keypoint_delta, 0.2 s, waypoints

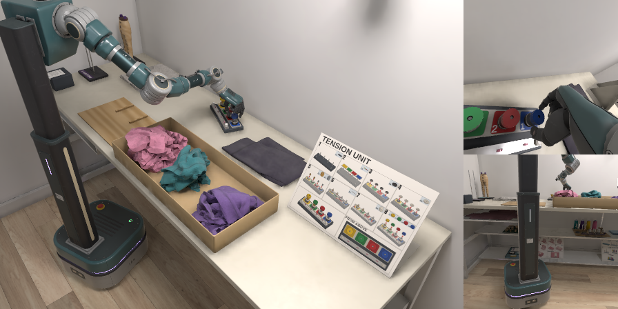R 13 951 1573, -1 100 0, 98 1 -19, 23, tips 14 20 124, 15 73 125, 7 44 65, -10 43 57, -22 41 51. Base. Camera 1827, 0 60 80, 100 0 0

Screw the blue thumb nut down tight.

R498472499495499501505499499t501497500i500502500m499500506r500497505l501498505 B500500500
